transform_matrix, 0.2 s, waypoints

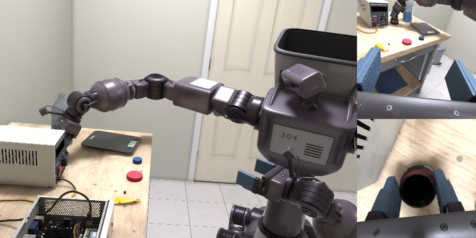R 533 -797 964, 43 -20 -88, -43 -90 0, 49. L 560 -93 1095, -25 -97 0, -97 25 0, 94. Camera 1403 36 1516, -87 -37 -34, -42 90 10
right matrix: 0.796 -0.429 0.427 0.533 -0.378 -0.904 -0.201 -0.797 0.472 -0.001 -0.881 0.964; gripper: 0.049
left matrix: 0.000 -0.969 -0.247 0.560 0.005 0.247 -0.969 -0.093 1.000 -0.002 0.004 1.095; gripper: 0.094

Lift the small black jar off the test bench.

right matrix: 0.808 -0.405 0.428 0.533 -0.361 -0.914 -0.184 -0.794 0.466 -0.006 -0.885 0.976; gripper: 0.044
left matrix: -0.001 -0.969 -0.247 0.560 0.005 0.247 -0.969 -0.093 1.000 -0.002 0.004 1.095
